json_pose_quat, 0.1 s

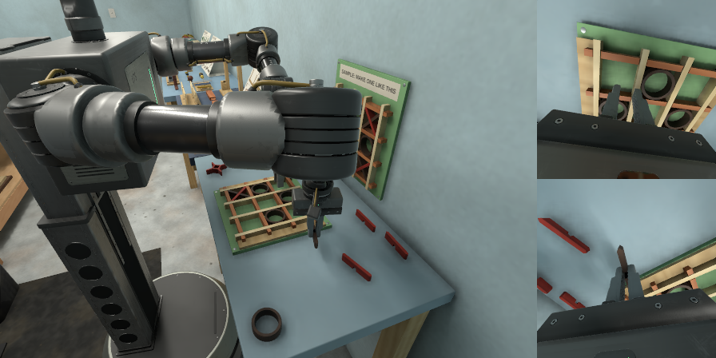R 513 -212 61, 1 0 -100, -99 15 -1, 7. L 469 33 58, 0 0 -100, 11 -99 0, 22. Base. Camera 335 -702 563, 11 83 -55, 99 -16 -3
{"right": {"position": [0.513, -0.212, 0.061], "rotation": [0.003, -0.652, 0.758, -0.001], "gripper": 0.007}, "left": {"position": [0.469, 0.033, 0.058], "rotation": [0.002, 0.998, 0.056, 0.001], "gripper": 0.022}, "base": [0.000, 0.000, 0.000]}

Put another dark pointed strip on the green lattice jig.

{"right": {"position": [0.477, -0.189, 0.062], "rotation": [0.003, -0.612, 0.791, -0.001], "gripper": 0.000}, "left": {"position": [0.446, 0.088, 0.059], "rotation": [0.002, 0.986, 0.165, 0.000]}}
